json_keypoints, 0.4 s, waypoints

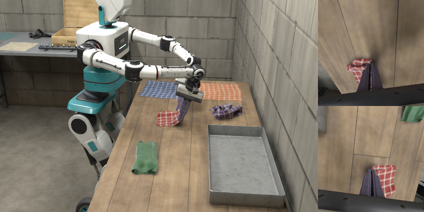R 540 -233 40, -29 -6 -96, -94 -17 29, 3. L 502 -118 36, -21 -37 -90, 94 17 -29, 4. Base. Camera 914 -1910 876, -25 88 -41, 96 28 0
{"right": {"points": [574.1, -225.9, 154.5, 550.5, -231.1, 36.4, 529.2, -234.9, 43.0]}, "left": {"points": [527.2, -73.4, 144.0, 512.9, -116.1, 32.2, 490.7, -120.0, 39.0]}, "base": [0.0, 0.0, 0.000]}

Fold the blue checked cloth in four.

{"right": {"points": [603.7, -220.7, 137.8, 577.7, -227.4, 20.4, 558.1, -231.0, 26.8]}, "left": {"points": [554.6, -68.8, 133.0, 538.4, -111.1, 21.1, 514.1, -115.4, 29.3]}}
